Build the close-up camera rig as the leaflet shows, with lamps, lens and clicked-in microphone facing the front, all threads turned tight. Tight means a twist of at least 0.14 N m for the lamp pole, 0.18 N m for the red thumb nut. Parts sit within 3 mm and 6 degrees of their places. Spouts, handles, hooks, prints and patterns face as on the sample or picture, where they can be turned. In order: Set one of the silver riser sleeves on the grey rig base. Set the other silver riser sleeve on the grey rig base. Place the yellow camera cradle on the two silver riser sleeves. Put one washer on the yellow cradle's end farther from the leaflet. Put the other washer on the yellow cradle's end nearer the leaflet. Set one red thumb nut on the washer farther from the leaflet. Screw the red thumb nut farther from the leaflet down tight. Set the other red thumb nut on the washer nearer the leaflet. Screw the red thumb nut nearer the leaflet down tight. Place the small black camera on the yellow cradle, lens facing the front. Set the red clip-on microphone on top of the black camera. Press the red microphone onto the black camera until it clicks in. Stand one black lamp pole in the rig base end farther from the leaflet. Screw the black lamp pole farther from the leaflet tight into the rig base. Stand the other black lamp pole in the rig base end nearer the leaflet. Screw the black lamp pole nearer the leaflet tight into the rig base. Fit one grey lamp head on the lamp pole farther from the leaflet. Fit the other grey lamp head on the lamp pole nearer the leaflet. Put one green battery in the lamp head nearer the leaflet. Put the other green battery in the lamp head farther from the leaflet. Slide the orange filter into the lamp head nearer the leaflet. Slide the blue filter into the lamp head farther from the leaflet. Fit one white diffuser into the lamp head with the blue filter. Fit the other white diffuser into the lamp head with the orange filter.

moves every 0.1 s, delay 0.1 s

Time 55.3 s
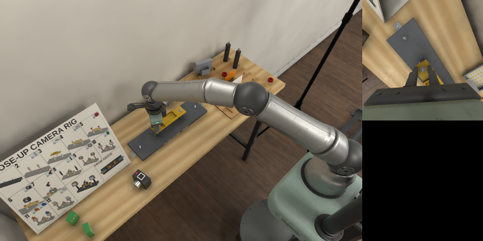C555 R476748413500600500478500597025e552656377

R501485501
R503471504500501500500
R512468514500505500500e510482500
R522475525500509500500
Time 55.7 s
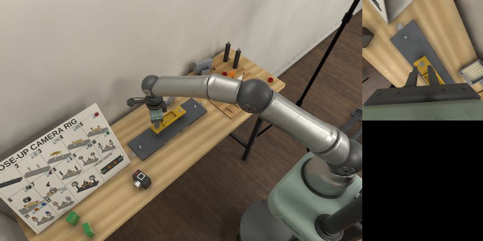C555 R478738416500600500481500598025e555651377

R529488533500511500500
R533501536500512500500
R534508538500512499500
R533508538500512500503
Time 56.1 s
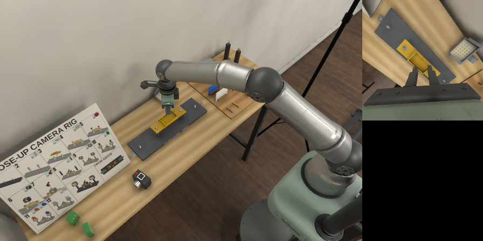C555 R492737431500600500499500600025e561645383

R533508537500512500500
R534508537500512500500
R533508537500512500500
R533507538500512500503e507502515
